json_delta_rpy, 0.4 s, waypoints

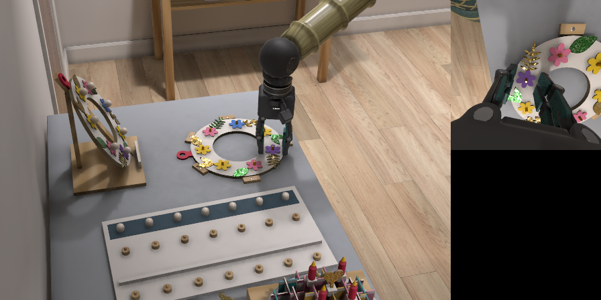R 624 -372 32, 0 -1 -100, 100 4 0, 44. Camera 617 842 961, 8 -78 -62, -99 -11 1

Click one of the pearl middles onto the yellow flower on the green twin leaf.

{"arm": {"position": {"x": -0.6, "y": 6.6, "z": 43.5}, "rotation": {"roll": 0.0, "pitch": 0.0, "yaw": 1.5}}}
